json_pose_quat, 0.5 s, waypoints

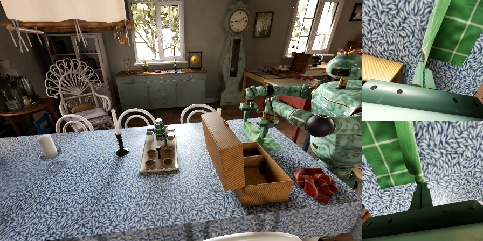R 590 -153 110, 8 2 -100, 96 26 8, 1. L 524 95 115, 7 1 -100, -96 -27 -8, 2. Base. Camera 857 1073 683, 16 -88 -44, -99 -17 -3
{"right": {"position": [0.590, -0.153, 0.110], "rotation": [0.024, 0.606, 0.795, 0.031], "gripper": 0.001}, "left": {"position": [0.524, 0.095, 0.115], "rotation": [0.028, -0.795, 0.605, -0.025], "gripper": 0.002}, "base": [0.000, 0.000, 0.000]}

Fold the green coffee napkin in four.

{"right": {"position": [0.560, -0.163, 0.102], "rotation": [0.044, 0.605, 0.793, 0.057], "gripper": 0.000}, "left": {"position": [0.491, 0.084, 0.108], "rotation": [0.030, -0.795, 0.606, -0.025]}, "base": [0.000, 0.000, -0.001]}
